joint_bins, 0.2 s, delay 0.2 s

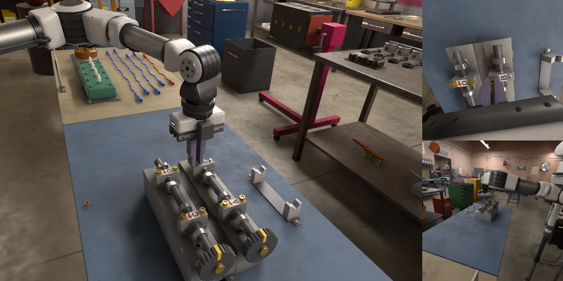R joints -13 98 94 91 82 85 21, 708 -297 127, 0 0 -100, 99 -14 0, 9. Torso joints 629. Base. Camera 357 -744 530, 56 64 -52, 77 -63 6

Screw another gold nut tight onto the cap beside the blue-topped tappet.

128 126 126 128 131 130 212 1 128 128 128 128
